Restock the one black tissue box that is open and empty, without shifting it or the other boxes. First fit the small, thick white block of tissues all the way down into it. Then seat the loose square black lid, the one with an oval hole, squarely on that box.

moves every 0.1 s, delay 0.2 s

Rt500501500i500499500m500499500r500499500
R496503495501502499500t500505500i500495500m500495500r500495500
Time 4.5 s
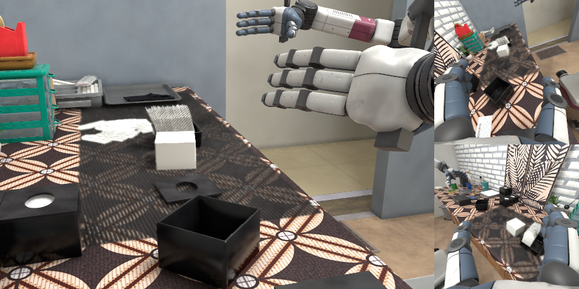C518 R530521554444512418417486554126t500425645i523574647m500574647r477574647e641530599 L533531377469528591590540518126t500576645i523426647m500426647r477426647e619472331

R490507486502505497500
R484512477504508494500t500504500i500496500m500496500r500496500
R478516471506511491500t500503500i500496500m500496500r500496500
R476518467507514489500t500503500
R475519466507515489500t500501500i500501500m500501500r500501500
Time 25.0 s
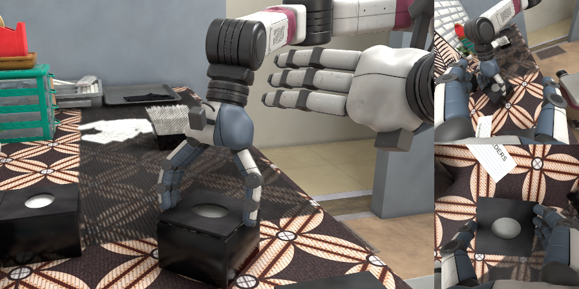C518 R496573397482594470406493534102t500436645i523554647m500556647r477560646e544512484 L533531377469528591590540518126t500576645i523426647m500426647r477426647e619472331

hold
hold
R500500500
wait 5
Rt500503500r500496500
Rt500501500r500499500
Rt500499500i500502500m500502500r500501500
Rt500497500i500503500m500503500r500503500
Rt500496500i500505500m500505500r500504500
Rt500494500i500511500m500510500r500507500
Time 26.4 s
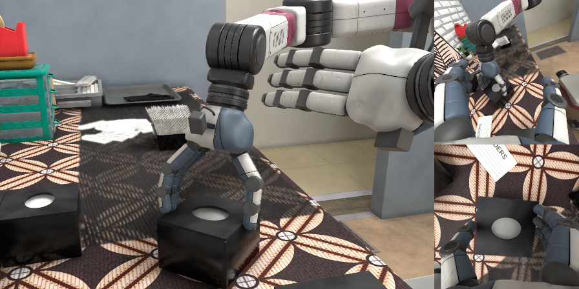C518 R496574397482594470406493534103t500435645i523555647m500556647r477562646e544513485 L533531377469528591590540518126t500576645i523426647m500426647r477426647e619472331

Rt500495501i500512500m500517499r500510500
Rt500494500i500510500m500516498r500507500
Ri500508500m500508499r500503501
Rt500498500m500500501
Rm500498501
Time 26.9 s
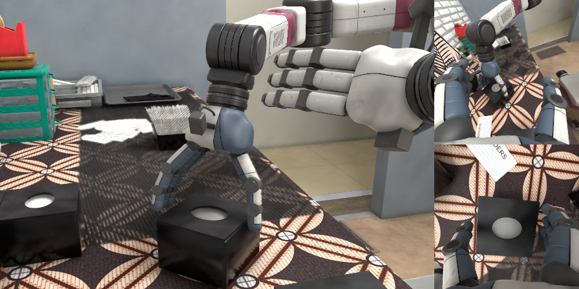C518 R496574397482594470406493534126t500427645i523569647m500574646r477572646e544513485 L533531377469528591590540518126t500576645i523426647m500426647r477426647e619472331

hold
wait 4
R500497500
R500490500
R500480501498500501500
R502470503494499503500
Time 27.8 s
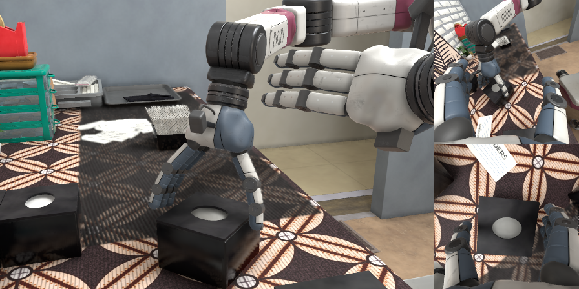C518 R496573397482594470406493534126t500426645i523572647m500572647r477572647e544513485 L533531377469528591590540518126t500576645i523426647m500426647r477426647e619472331

R504465508490499505500
R507464514487500506500e487490549
R509470517487500506500
R509479516489499504500
R507488511493499502500
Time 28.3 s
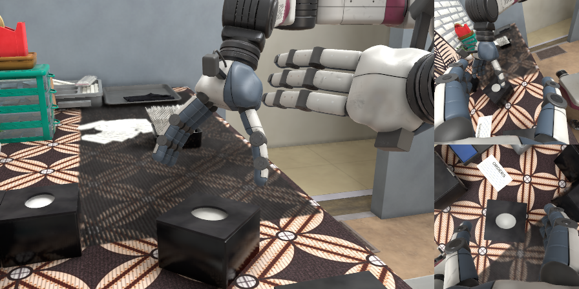C518 R498556401474586456407491535126t500426645i523572647m500572647r477572647e539506500 L534531377469528591590540518126t500576645i523426647m500426647r477426647e619472331

R504496505
hold
hold
hold
hold
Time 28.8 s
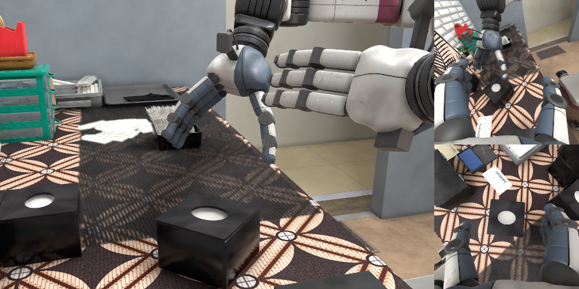C518 R500551405472581448407491536126t500426645i523572647m500572647r477572647e537505512 L533531377469528591590540518126t500576645i523426647m500426647r477426647e619472331

hold
hold
hold
hold
hold
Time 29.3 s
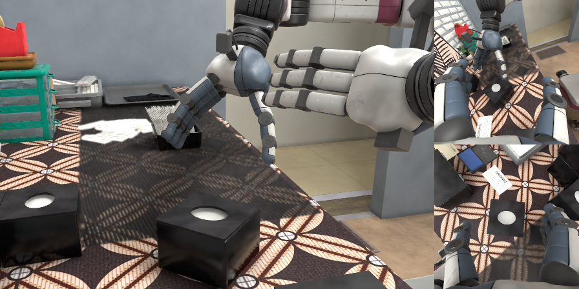C518 R500552405472581448407491535126t500426645i523572647m500572647r477572647e538505512 L533531377469528591590540518126t500576645i523426647m500426647r477426647e619472331

hold
hold
hold
hold
hold
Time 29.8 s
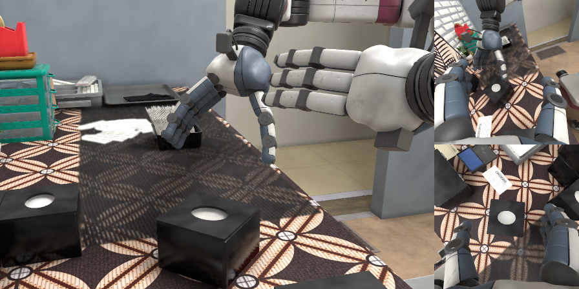C518 R500552405472581448407491535126t500426645i523572647m500572647r477572647e538505512 L533531377469528591590540518126t500576645i523426647m500426647r477426647e619472331

done
